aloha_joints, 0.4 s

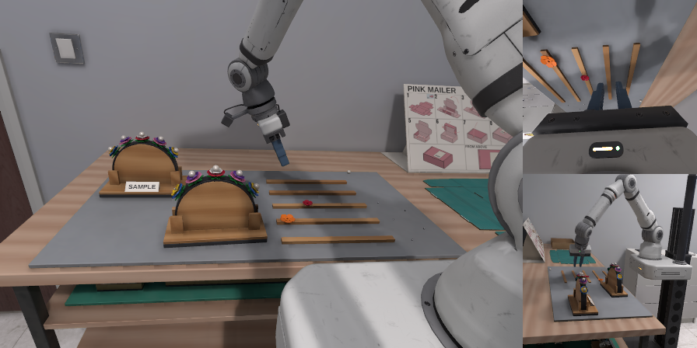R joints -25 40 100 -29 54 -46, 563 140 109, 2 -43 -90, 100 3 1, 21. Torso joints 538. Base. Camera -102 277 367, 91 -12 -41, -10 -99 5
[-0.441, 0.694, 1.753, -0.511, 0.938, -0.799, 0.19, 0.538, 0.000, 0.000, 0.000]

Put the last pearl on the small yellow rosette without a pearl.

[-0.212, 0.720, 1.720, -0.400, 0.788, -1.077, 0.19, 0.538, 0.000, 0.000, 0.000]
